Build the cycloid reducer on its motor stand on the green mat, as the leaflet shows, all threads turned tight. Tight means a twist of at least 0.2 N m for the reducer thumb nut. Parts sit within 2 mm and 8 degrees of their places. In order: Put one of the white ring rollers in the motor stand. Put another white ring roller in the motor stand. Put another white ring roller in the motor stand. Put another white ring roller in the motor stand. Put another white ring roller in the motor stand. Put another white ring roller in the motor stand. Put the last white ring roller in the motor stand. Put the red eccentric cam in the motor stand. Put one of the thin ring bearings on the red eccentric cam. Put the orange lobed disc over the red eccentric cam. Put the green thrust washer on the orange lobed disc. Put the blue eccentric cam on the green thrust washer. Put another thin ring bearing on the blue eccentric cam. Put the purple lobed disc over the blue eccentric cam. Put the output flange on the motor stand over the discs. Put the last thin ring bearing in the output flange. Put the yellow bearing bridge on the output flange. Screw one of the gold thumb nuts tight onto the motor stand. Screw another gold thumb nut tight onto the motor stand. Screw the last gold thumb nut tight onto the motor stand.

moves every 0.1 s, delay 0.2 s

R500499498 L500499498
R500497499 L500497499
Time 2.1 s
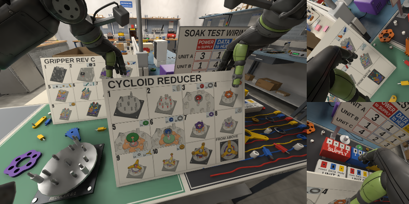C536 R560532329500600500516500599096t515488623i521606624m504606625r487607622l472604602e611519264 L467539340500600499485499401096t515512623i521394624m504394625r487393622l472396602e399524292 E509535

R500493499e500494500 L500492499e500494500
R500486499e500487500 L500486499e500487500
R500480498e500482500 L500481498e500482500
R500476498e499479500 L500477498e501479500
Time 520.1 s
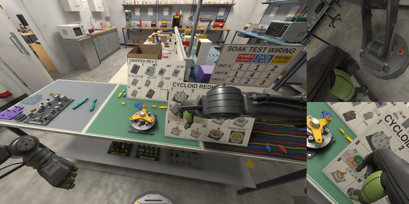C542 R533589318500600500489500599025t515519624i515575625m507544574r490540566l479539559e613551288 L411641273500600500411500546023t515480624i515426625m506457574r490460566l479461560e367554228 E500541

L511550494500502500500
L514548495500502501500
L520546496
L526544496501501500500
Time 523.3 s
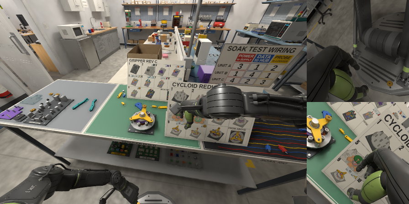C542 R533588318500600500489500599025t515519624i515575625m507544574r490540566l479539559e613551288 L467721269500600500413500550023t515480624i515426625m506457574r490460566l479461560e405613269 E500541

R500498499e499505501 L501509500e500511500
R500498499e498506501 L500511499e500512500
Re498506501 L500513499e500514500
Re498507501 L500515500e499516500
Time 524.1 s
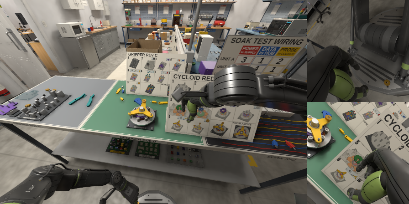C542 R533577318500600500489500599025t515519624i515575625m507544574r490540566l479539559e612544288 L467720269500600500413500550023t515480624i515426625m506457574r490460566l479461560e405612269 E500541

Re497510500 L500521500e500521500
Re496510501 L500521499e500521500
R500498500e496510501 L500521499e501521500
R500499500e496510501 L500521500e501521499
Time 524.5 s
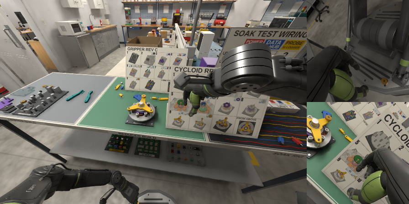C542 R533568318500600500489500599025t515519624i515575625m507544574r490540566l479539559e611540288 L467721269500600500413500550023t515480624i515426625m506457574r490460566l479461560e405612269 E500541

Re496509500 L500521500e501521499
Re496510500 L500521500e501522499
Re496510500 L500520500e500521499
Re495510500 L500520499e500520500
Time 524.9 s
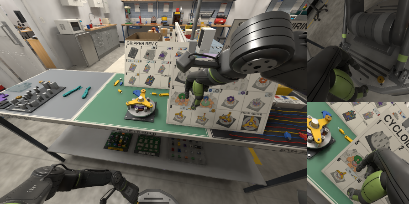C542 R533559318500600500489500599025t515519624i515575625m507544574r490540566l479539559e609535288 L467722269500600500413500550023t515480624i515426625m506457574r490460566l479461560e406613269 E500541

Re495510500 L500519499e500520501
Re495510500 L500517500e499519501
Re495510500 L500516500e498518501
Re495509500 L500515500e497517502
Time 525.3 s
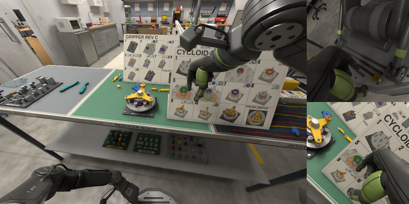C542 R533550318500600500489500599025t515519624i515575625m507544574r490540566l479539559e607531288 L467722269500600500413500550023t515480624i515426625m506457574r490460566l479461560e406613269 E500541

R500500500e495508500 L500513500e498515502
R500500500e496506500 L499511500e499512500
Re497505500 L499509500e500510500
L500508499e500508500
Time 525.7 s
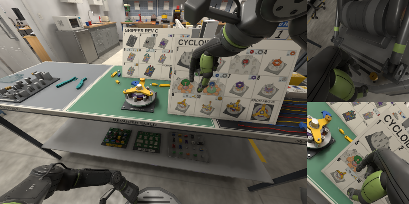C542 R533542318500600500489500599025t515519624i515575625m507544574r490540566l479539559e605527288 L467720269500600500413500550023t515480624i515426625m506457574r490460566l479461560e405613270 E500541

L500505500e500506500
L500503500e500504500
hold
hold
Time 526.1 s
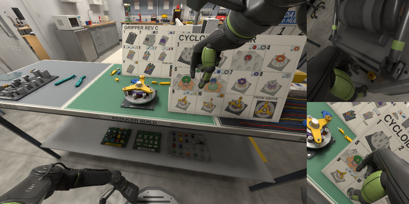C542 R533539318500600500489500599025t515519624i515575625m507544574r490540566l479539559e604526288 L467720269500600500413500550023t515480624i515426625m506457574r490460566l479461560e405613270 E500541

hold
Li500499500
Lt500507501i500492501
Lt500518501i500481501
Lt500527500i500473499
Lt501526498i501477498
Lt500517497i501486497
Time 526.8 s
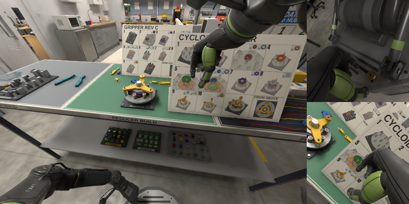C542 R533538318500600500489500599025t515519624i515575625m507544574r490540566l479539559e604526288 L467720269500600500413500550034t515486625i514418626m506457574r490460566l479461560e405613270 E500541

hold
hold
hold
hold
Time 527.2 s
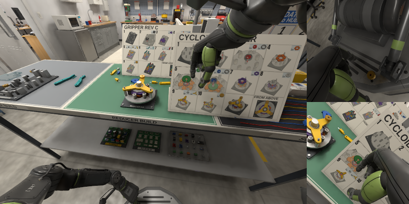C542 R533538318500600500489500599025t515519624i515575625m507544574r490540566l479539559e604526288 L467720269500600500413500550070t515512623i515396624m506457574r490460566l479461560e405613270 E500541

hold
L500500500t500497501i500501501
L500501499500501500500t500484501i499512501
L501502499500501499500t501483500i500512501
L502502499t500487498i500513496
L501502499t500491493i500511489
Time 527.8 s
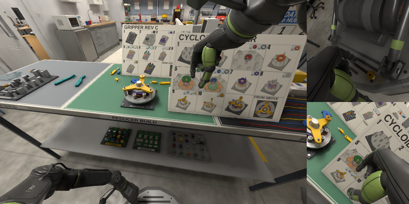C542 R533538318500600500489500599025t515519624i515575625m507544574r490540566l479539559e604526288 L467720269500600500414500550059t515504625i515404626m506457574r490460566l479461560e405613270 E500541

L501502500t501489485i501512482
L502503499t501490485i501510486
L502504499t501490489i501508493
L502504499t499495498i500504499l500500499
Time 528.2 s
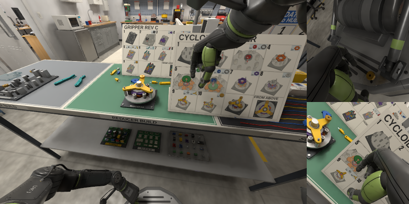C542 R533538318500600500489500599025t515519624i515575625m507544574r490540566l479539559e604526288 L467722269500600500414500550034t516487614i516421612m506457574r490460566l479461560e406614269 E500541

L501504499t499499499i500503500
L501503498t500497499i501503499
L502503498t501491496i501509496m500500498r500499498l500499498
L502504499t501499499i500501500m500500501r500499500l500500501
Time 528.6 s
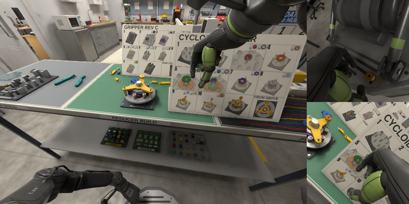C542 R533538318500600500489500599025t515519624i515575625m507544574r490540566l479539559e604526288 L468724268500600500414500550025t516482608i516426608m506457574r490460566l479461559e407616268 E500541

L502504499t500501500i499497501m500500501l500500501
L502504499t500504501
L502504499r500500501
L502504499
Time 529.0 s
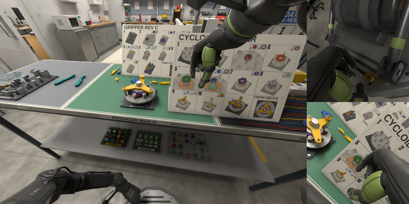C542 R533538318500600500489500599025t515519624i515575625m507544574r490540566l479539559e604526288 L469726267501600500414500550022t516479606i517428608m506457574r490459566l479461560e409617268 E500541

L502503498
L502503498
L501504499
L501504499
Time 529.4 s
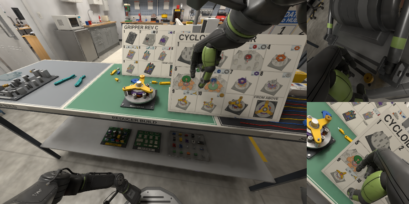C542 R533538318500600500489500599025t515519624i515575625m507544574r490540566l479539559e604526288 L470727267501600500414500550023t517480606i516426608m506457574r490460566l479461560e410619267 E500541

L501503498
L502502499
L502502500
L501501500
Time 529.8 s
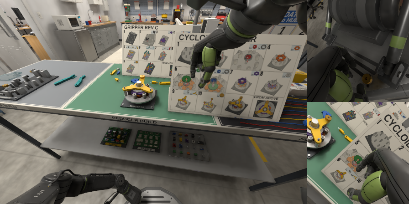C542 R533538318500600500489500599025t515519624i515575625m507544574r490540566l479539559e604526288 L470729266500600500414500550023t517480606i516426608m506457574r490460566l479461560e412620266 E500541

hold
hold
L499504499
L499509499
L499510499
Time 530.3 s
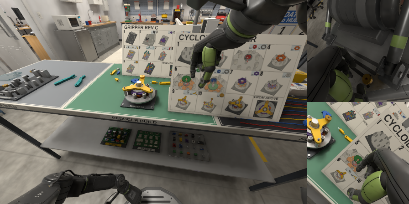C542 R533538318500600500489500599025t515519624i515575625m507544574r490540566l479539559e604526288 L471730266501600500414500550023t517480606i516426608m506457574r490460566l479461560e413621266 E500541

L499509500
L500508499
L500507499
L500504500
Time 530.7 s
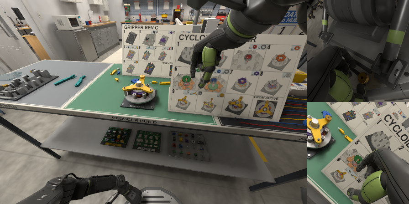C542 R533538318500600500489500599025t515519624i515575625m507544574r490540566l479539559e604526288 L470735266501600500414500550023t517480606i516426608m506457574r490460566l479461560e416623263 E500541

hold
L499500500
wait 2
Lt500502504i499497506
Lt501510513i498487514
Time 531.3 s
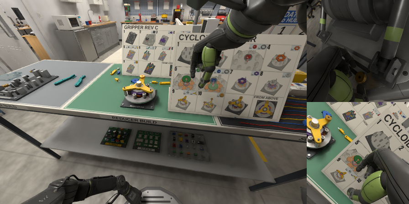C542 R533538318500600500489500599025t515519624i515575625m507544574r490540566l479539559e604526288 L470736266501600500414500550023t517480606i516426608m506457574r490460566l479461560e418625262 E500541

Lt501521517i499475516
Lt500528512i500473509
Lt501523504i501483502
Lt499512500i501493499
Lt498504500
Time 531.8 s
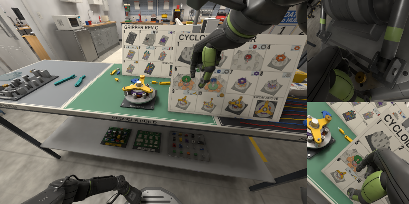C542 R533538318500600500489500599025t515519624i515575625m507544574r490540566l479539559e604526288 L470736266501600500414500550055t517499623i515401625m506457574r490460566l479461560e418625262 E500541

Lt497502500i500499500
hold
hold
Lt501496501i504499500
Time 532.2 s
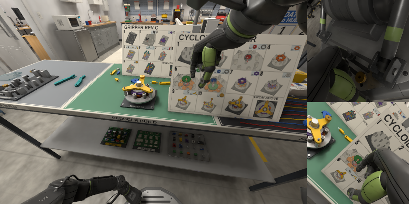C542 R533538318500600500489500599025t515519624i515575625m507544574r490540566l479539559e604526288 L470736266501600500414500550071t515512623i515394624m506457574r490460566l479461560e418625262 E500541

Lt503486503i504508503
Lt503484503i504508503
Lt503485502i504508502
Lt502487501i503506502
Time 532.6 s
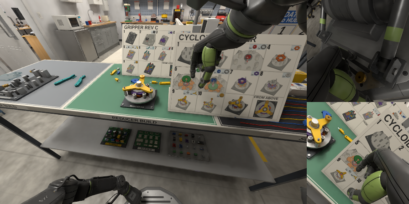C542 R533538318500600500489500599025t515519624i515575625m507544574r490540566l479539559e604526288 L470736266500600500414500550062t517504625i519398625m506457574r490460566l479461560e418625262 E500541

Lt502489500i502506502
Lt501490499i500508501
Li500504501
Lt500495499i500497499
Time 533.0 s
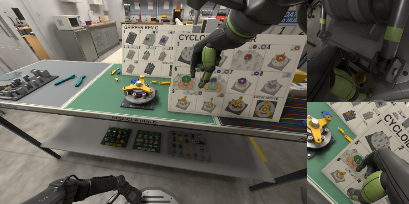C542 R533538318500600500489500599025t515519624i515575625m507544574r490540566l479539559e604526288 L470736266500600500414500550043t519489626i522406628m506457574r490460566l479461560e418625262 E500541

Lt500495499i500496499
Li500497499
Li500496500
Li500496500
hold
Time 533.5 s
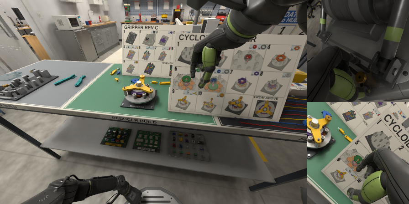C542 R533538318500600500489500599025t515519624i515575625m507544574r490540566l479539559e604526288 L470736266501600500414500550032t520481625i522411628m506457574r490460566l479461560e418625262 E500541

Li500501500
L501500500i500498500
hold
Li500496499
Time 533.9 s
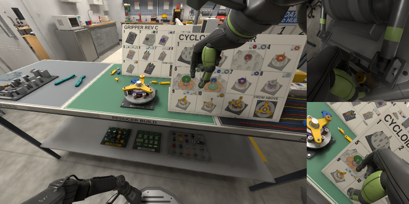C542 R533538318500600500489500599025t515519624i515575625m507544574r490540566l479539559e604526288 L470736266501600500414500550032t520480624i522409628m506457574r490460566l479461560e418625262 E500541

hold
Li500497499
Lt496499500i494500497
hold
Lt496499500
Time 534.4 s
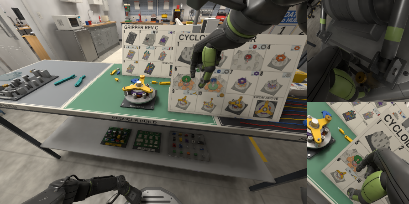C542 R533538318500600500489500599025t515519624i515575625m507544574r490540566l479539559e604526288 L471736266501600500414500550032t519480624i521409628m506457574r490460566l479461560e418625262 E500541

Li498506499
Li499512500
Lt500502500i500512500
Li500511500
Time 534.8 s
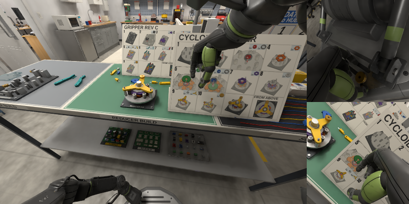C542 R533538318500600500489500599025t515519624i515575625m507544574r490540566l479539559e604526288 L470736266500600500414500550029t515479624i515413625m506457574r490460566l479461560e418625262 E500541

Lt500496499i500503499r500500499
Lt501483497i501512498m500500497r500500498l500500498
Lt500497499i500505499m500500499r500500499l501500500
Lt501489497i502516497m500500498r500500498l500500498
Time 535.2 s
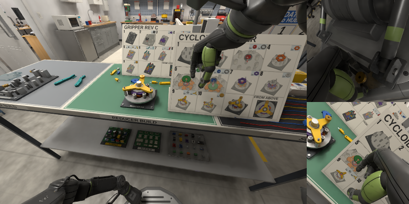C542 R533538318500600500489500599025t515519624i515575625m507544574r490540566l479539559e604526288 L470736266501600500414500550023t515478624i515425625m506457574r490460566l479461560e418625262 E500541

Lt499509501i499497501m500500502r500500501l500500501
hold
Lt499509502i498493502
Lt500504501i499497501
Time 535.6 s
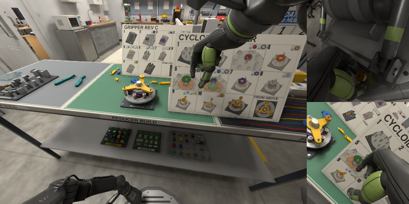C542 R533538318500600500489500599025t515519624i515575625m507544574r490540566l479539559e604526288 L471736266501600500414500550014t515473623i516432624m506457573r490460565l479461559e418625262 E500541

Li500499500
Li500501500
Lt500494500i500507500
Li500506500
Lt500495500i500507500
L499500499t500496500i500507500
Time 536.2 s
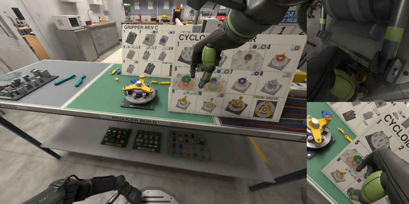C542 R533538318500600500489500599025t515519624i515575625m507544574r490540566l479539559e604526288 L470736266501600500414500550021t515479624i515428626m506457574r490460566l478461560e418625262 E500541

Lt500496500i500507500
Lt500496500i501508499
L499500500t500498499i501506498
Lt501493498i502510497m500500498r500500499l501500499
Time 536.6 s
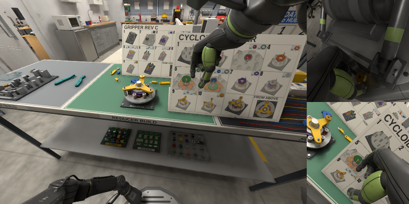C542 R533538318500600500489500599025t515519624i515575625m507544574r490540566l479539559e604526288 L471736266501600500414501550012t515473625i515434626m506457574r490460566l478461560e418625262 E500541

Lt501488497i502513496m500500497r500500497l501500497
Lt502485496i502513496
Lm500500497r500500497
Li502513496m500500497r500500497l501500497
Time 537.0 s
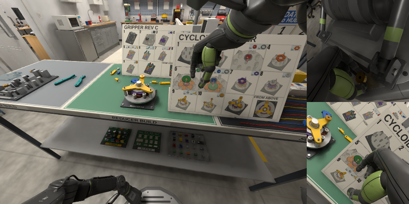C542 R533538318500600500489500599025t515519624i515575625m507544574r490540566l479539559e604526288 L470736266501600500414500550011t515473624i516437626m506457573r490460565l479461559e418625262 E500541

Lt501487497m500500497
Lm500500497r500500497
Lm500500497r500500497l500500498
hold
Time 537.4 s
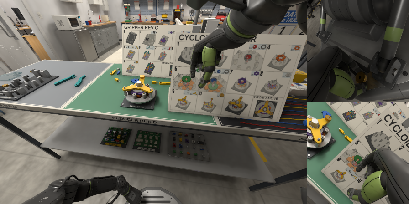C542 R533538318500600500489500599025t515519624i515575625m507544574r490540566l479539559e604526288 L470736266500600500414500550011t516472624i515437626m506456569r491460561l480461555e418625262 E500541

Lt501486496m500500497r499499497l500499498
hold
L500499500m500500497l500499499
L500497500
L500495500
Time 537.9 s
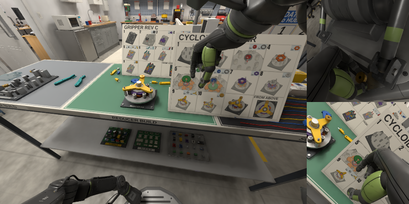C542 R533538318500600500489500599025t515519624i515575625m507544574r490540566l479539559e604526288 L470736266501600500414500550011t516472624i515437626m507456565r490459557l479460552e418625262 E500541

L500494500t501487497m500499499r500498499l500499499
L500493500
L500492500e494494507
L500491500
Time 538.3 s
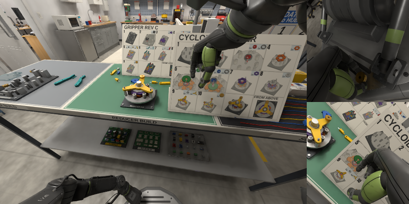C542 R533538318500600500489500599025t515519624i515575625m507544574r490540566l479539559e604526288 L470735266500600500414500550011t516472624i515437626m507456563r490459557l479459552e416624263 E500541

L499492500
L499494500
L500497500
hold
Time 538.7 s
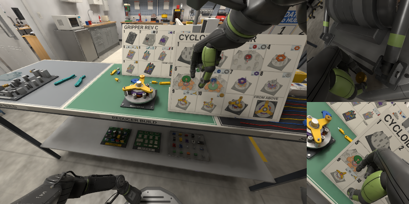C542 R533538318500600500489500599025t515519624i515575625m507544574r490540566l479539559e604526288 L470731266500600500414500550011t516472624i515437626m507455563r490457556l478459551e414621265 E500541

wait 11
Lt501486496
hold
hold
hold
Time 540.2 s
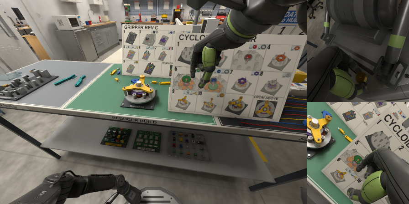C542 R533538318500600500489500599025t515519624i515575625m507544574r490540566l479539559e604526288 L470731266500600500414500550011t516472624i515437626m507455563r490457556l478459551e413621265 E500541

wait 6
R500500500
L500497500
Re501497500 L500495500e501495501
Re502495500 L500493500e502493500
R500500499e502495500 L500491500e501491499
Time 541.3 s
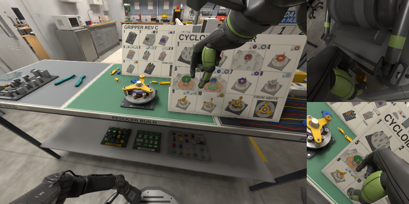C542 R533539318500600500489500599025t515519624i515575625m507544574r490540566l479539559e604526288 L470730266500600500414500550011t516472624i515437626m507455563r490457556l478459551e413621265 E500541

Re502495501 L500489499e500490500
Re503494501 L500487500e500487500
Re503493500 L500485500e500486500
Re504492500 L500484500e500485500
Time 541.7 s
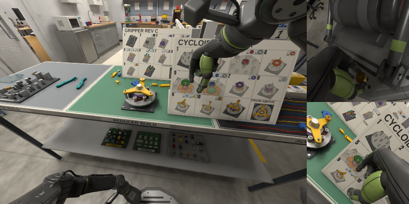C542 R533544318500600500489500599025t515519624i515575625m507544574r490540566l479539559e605529288 L470731266500600500414500550011t516472624i515437626m507455563r490457556l478459551e413622265 E500541

Re504491500 L500482500e501483500
Re504490501 L500481500e501481500
Re504490500 L500480500e501481500
Re504490500 L500479499e500480500
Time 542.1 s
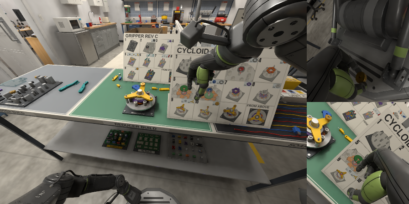C542 R533551318500600500489500599025t515519624i515575625m507544574r490540566l479539559e607533288 L470731266500600500414500550011t516472624i515437626m507455563r490457556l478459551e413622265 E500541

R500500499e504489500 L500478499e499479500
Re503489500 L500477500e499479500
Re503490501 L500477500e499479500
Re503490501 L500478500e499479501
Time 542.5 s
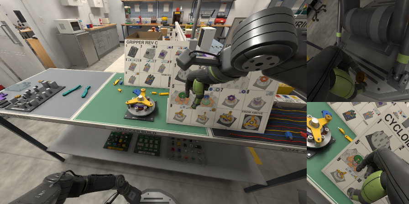C542 R533560318500600500489500599025t515519624i515575625m507544574r490540566l479539559e609537288 L470731266500600500414500550011t516472624i515437626m507455563r490457556l478459551e413622265 E500541

Re503489500 L499478500e499479501
Re502489500 L499478500e499479501
R499499498e502489501 L500478500e500479500
Re502489500 L501479500e501480500
